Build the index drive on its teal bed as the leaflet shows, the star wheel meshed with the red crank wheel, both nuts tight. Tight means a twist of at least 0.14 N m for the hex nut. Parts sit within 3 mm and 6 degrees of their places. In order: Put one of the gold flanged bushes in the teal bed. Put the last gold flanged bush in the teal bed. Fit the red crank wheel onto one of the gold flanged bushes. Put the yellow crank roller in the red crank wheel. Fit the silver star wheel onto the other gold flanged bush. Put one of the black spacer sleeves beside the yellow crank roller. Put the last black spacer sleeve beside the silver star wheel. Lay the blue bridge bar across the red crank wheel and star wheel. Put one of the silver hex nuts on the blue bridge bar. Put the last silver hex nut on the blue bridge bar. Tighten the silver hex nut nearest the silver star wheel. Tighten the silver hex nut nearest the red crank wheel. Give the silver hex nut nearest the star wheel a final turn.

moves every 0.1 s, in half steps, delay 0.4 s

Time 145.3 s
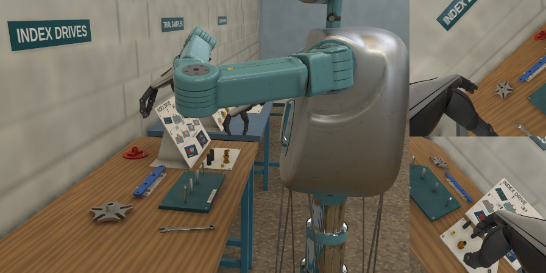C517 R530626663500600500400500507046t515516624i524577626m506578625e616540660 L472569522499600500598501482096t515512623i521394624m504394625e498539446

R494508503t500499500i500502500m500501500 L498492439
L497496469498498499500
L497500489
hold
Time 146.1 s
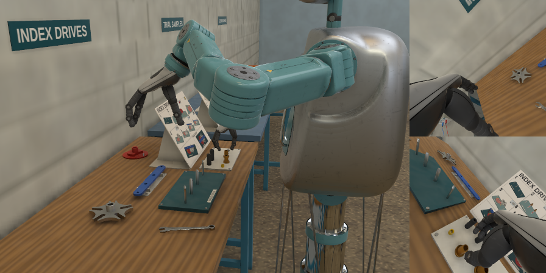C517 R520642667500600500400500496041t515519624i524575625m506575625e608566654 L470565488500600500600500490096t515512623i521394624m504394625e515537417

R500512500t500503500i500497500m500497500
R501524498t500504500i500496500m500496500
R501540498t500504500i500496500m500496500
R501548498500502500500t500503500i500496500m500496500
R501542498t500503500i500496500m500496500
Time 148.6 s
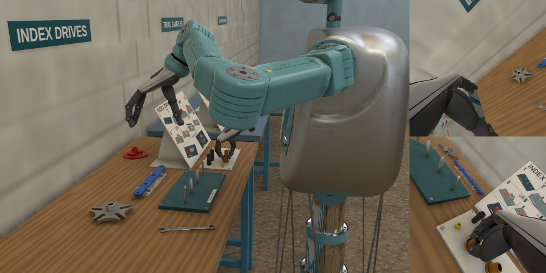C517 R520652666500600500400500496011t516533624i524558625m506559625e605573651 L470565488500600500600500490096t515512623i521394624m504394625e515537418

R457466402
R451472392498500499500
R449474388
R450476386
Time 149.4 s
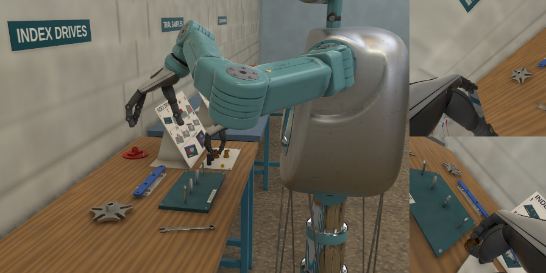C517 R507637636500600500400500496010t516533624i524558625m506559625e602574650 L470565488500600500600500490096t515512623i521394624m504394625e515537418

R450478386
R451482387
R455496396
R462508409
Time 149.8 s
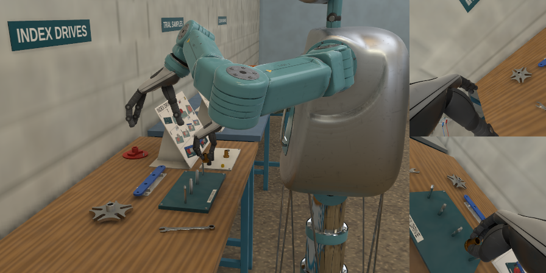C517 R497632611500600500400500497010t516533624i524558625m506559625e590585640 L470565488500600500600500490096t515512623i521394624m504394625e515537418

R475520442
R488524472
R497518494
hold
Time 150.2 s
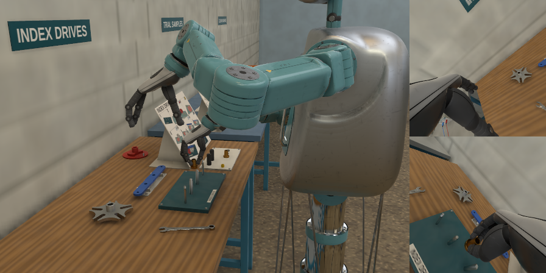C517 R487630588501600500400501497010t516533624i524558625m506559625e575592626 L470565488500600500600500490096t515512623i521394624m504394625e515537418

hold
hold
hold
hold
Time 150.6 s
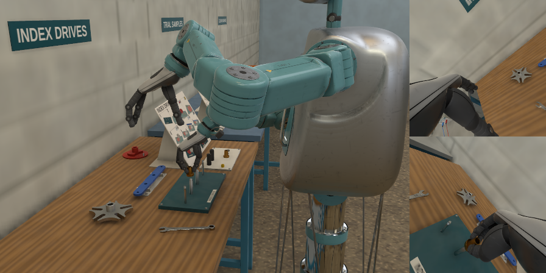C517 R484634582501600500400501497010t516533624i524558625m506558625e571594619 L470565488500600500600500490096t515512623i521394624m504394625e515537418

hold
R503506499500498504500
R505512498498498508500
R507516499498500508500
R504518500499500506500
R502522501
R500526500499500502500
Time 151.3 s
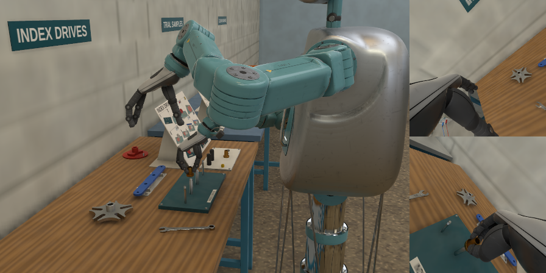C517 R484634582499600499400499496010t516533624i524558625m506558625e572595620 L470565488500600500600500490096t515512623i521394624m504394625e515537418

R500536500
R500546500
R501546498
R501542498
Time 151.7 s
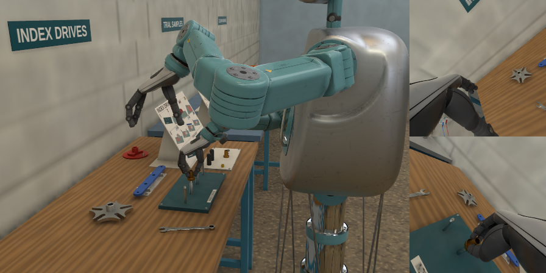C517 R485638582495600498400495496010t516533624i524558625m506558625e576596620 L470565488500600500600500490096t515512623i521394624m504394625e515537418

R500530500
R500518500
R501508498
hold
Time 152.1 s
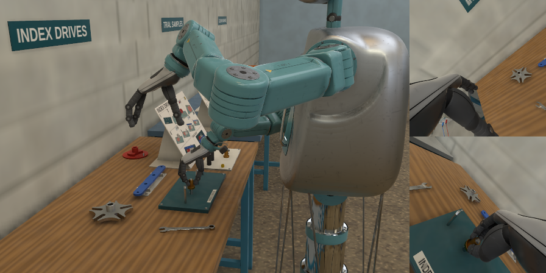C517 R485647582494600498400494496010t516533624i524558625m506559625e577598618 L470565488500600500600500490096t515512623i521394624m504394625e515537418

hold
R500498500t501504499i500498499m500498499
Rt500499500i500499500m500499500
R500496500i500501500m500501500
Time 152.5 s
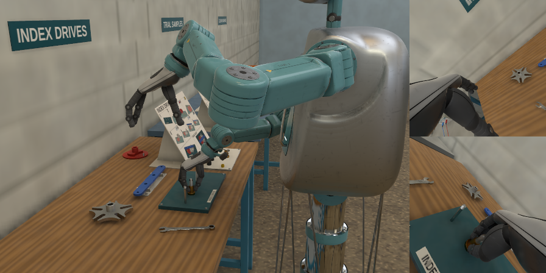C517 R485652582494600498400494496010t516533624i524558625m506559625e578599616 L470565488500600500600500490096t515512623i521394624m504394625e515537418

R500492500t500498500i500502500m500502500
R500478500t500498500i500503500m500502500
R501458503t500497500i500503500m500502500
R507432520t500492500i500511500m500509500
R515416543t500488500i500514500m500514500
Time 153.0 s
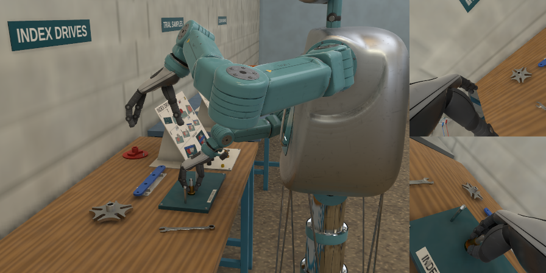C517 R485651582494600498400494496013t516531624i524559626m506560626e578599616 L470565488500600500600500490096t515512623i521394624m504394625e515537418

R527430575501500498500t500491500
R537456601m500506500
R543486619500500496500
R545504624
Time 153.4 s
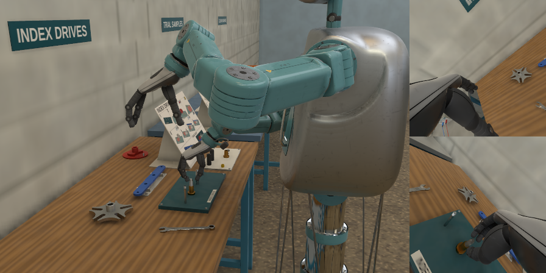C517 R486640585494600498400494496025t515526624i524566626m507566625e578597620 L470565488500600500600500490096t515512623i521394624m504394625e515537418

R544512626
R544516626501500498500
R544516626
R545516624501500498500
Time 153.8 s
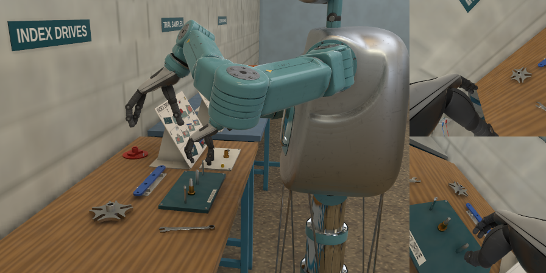C517 R494632608496600498400496496041t515519624i524575626m507575626e586590635 L470565488500600500600500490096t515512623i521394624m504394625e515537417

R545516624502500497500
R544516626
R544516626
R545516624501500498500
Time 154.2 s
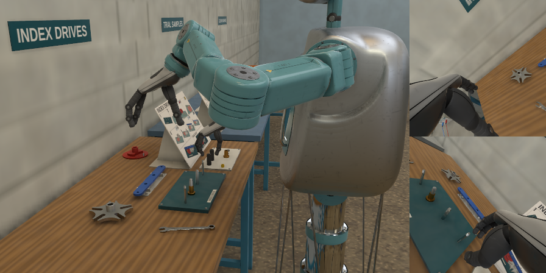C517 R503636635497600499400497495042t515519624i524575626m507575626e598579647 L470565488500600500600500490096t515512623i521394624m504394625e515537417

R543514619502500497500
R537514609
R530512581
R519508552
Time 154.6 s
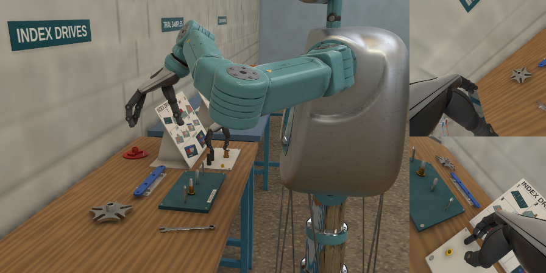C517 R513639662498600499400498495042t515519624i524575626m507575626e604569653 L470565488500600500600500490096t515512623i521394624m504394625e515537417

R509502526
R503502506
hold
hold
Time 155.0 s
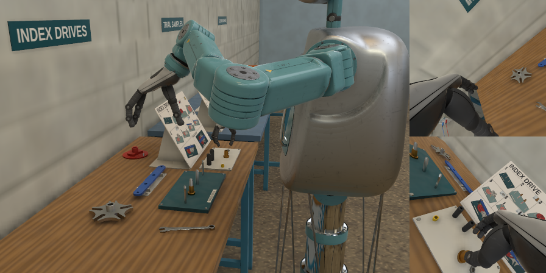C517 R520642683499600500400499496042t515519624i524575626m507575626e602569653 L470565488500600500600500490096t515512623i521394624m504394625e515537417

hold
hold
hold
R500510500t500505501i500494500m500495500
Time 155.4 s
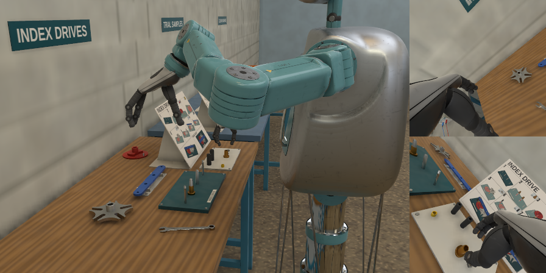C517 R520642685500600500400500495042t515519624i524575626m507575626e601569653 L470565488500600500600500490096t515512623i521394624m504394625e515537418

R500524500
R499540502500502500500t500505500i500494500m500495500
R499548502t500505500i500494500m500494500
R500540500t500505500i500494500m500495500
R501526498501500498500t500505500i500494500m500494500
R500512500t500505500i500494500m500494500
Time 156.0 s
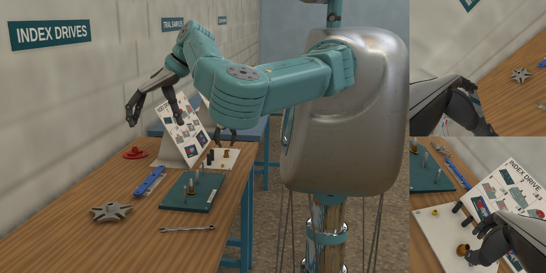C517 R520644685500600500400500495034t515522625i524571626m507572626e600571652 L470565488500600500600500490096t515512623i521394624m504394625e515537418

R500504500t500505500i500494500m500494500
Rt500505500i500494500m500494500
Rt499506500i499494500m500494500
Rt499501500i499497500m500497500
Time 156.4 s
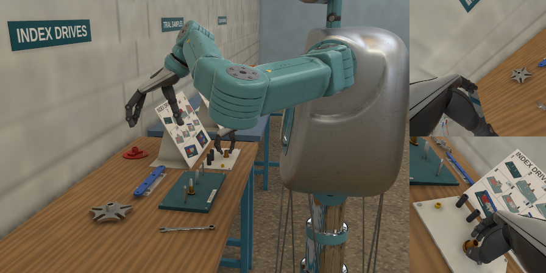C517 R521653685500600500400500496022t516527625i524564626m506565626e596575649 L470565488500600500600500490096t515512623i521394624m504394625e515537418

Rt500505498i499497498m500498498
Rt501510497i499496498m500497498
Rt501513496i499495498m499496497
Rm499495498
